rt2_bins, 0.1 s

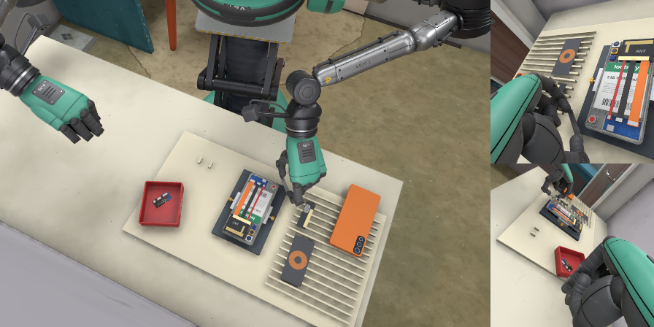R 536 -207 129, 5 19 -98, 27 94 20, 0, tips 21 44 80, 18 47 124, 6 44 74, -10 40 67, -23 39 60. L 544 180 33, 7 -14 -99, -89 -46 0, 20, tips 17 -22 107, 17 -69 108, 6 -44 69, -10 -41 61, -22 -40 55. Base. Camera 836 132 720, -43 -6 -90, -18 98 2

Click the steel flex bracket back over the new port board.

0 128 128 128 128 128 128 255 128 128 128 128 128 128 128 128 128 128 128 128 128 128 128 128 128 129 128 128 128 211 128 128 128 128 128 128 128 128 128 128 128 128 128 128 128 128 128 128
